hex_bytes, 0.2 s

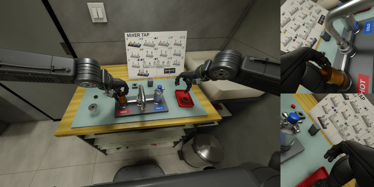R 210 332 341, 0 100 0, -39 0 92, 49, tips 12 8 105, 20 70 106, 6 70 105, -8 34 56, -18 33 50. L -90 343 295, -2 100 -2, -57 -3 -82, 41, tips 12 -13 105, 20 -65 106, 4 -66 105, -8 -34 50, -18 -34 45. Base. Head -6 48. Camera 445, 0 74 67, 100 0 0

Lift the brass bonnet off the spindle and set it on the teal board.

8008008008008008006438008008008008008008008008008008008008008008008027FA7F080F7FDCBD7CC8087ED8008008008008008217FD80081A810800800800800800800800800
